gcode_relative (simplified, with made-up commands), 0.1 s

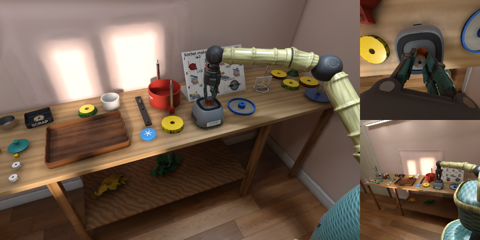R 878 -148 156, 0 1 -100, -76 -65 -1, 26. Base. Camera 339 680 816, 51 -57 -65, -73 -68 2

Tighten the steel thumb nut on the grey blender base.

G91 G1 X0.0 Y0.0 Z0.0 A0.0 B0.0 C-11.9 S15.7
